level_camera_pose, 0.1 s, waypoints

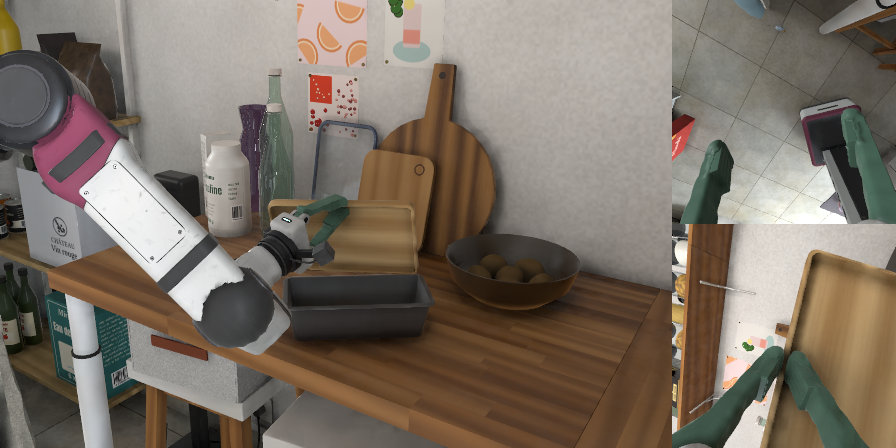R 4 327 1013, 66 -32 68, 15 94 30, 4. L -816 399 1106, 0 100 0, 98 0 18, 100. Camera 1408, 0 33 94, 100 0 0
R501582503566468568515594530004 L296600526500600500598500518100

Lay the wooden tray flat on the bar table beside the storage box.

R499580507563479575511598518000
